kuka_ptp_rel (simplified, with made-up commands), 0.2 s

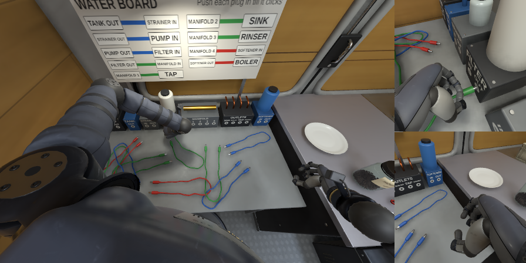R joints 25 82 -56 139 18 -49 110, 420 -240 204, 18 47 -86, 93 -36 0, 14, tips 17 26 107, 17 67 107, 6 44 74, -10 40 66, -22 39 60. L joints 76 43 -124 95 47 -82 -158, 496 367 43, 50 12 -86, 45 -88 15, 0, tips 18 -41 106, 19 -50 107, 7 -45 63, -10 -41 56, -22 -42 51. Torso joints 800. Base. Head 25 54. Camera 116 31 701, 53 25 -81, 42 -91 0

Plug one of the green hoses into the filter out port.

R: GRIP(13.9)
L: GRIP(0.5)
L: SET_thumb({thumb_x -1.6, thumb_y 9.8, thumb_z 7.2})
L: SET_index({index_x -2.9, index_y -10.1, index_z 7.9})
L: SET_middle({middle_x 0.0, middle_y 0.0, middle_z 1.6})
L: SET_ring({ring_x -0.7, ring_y -0.4, ring_z 1.3})
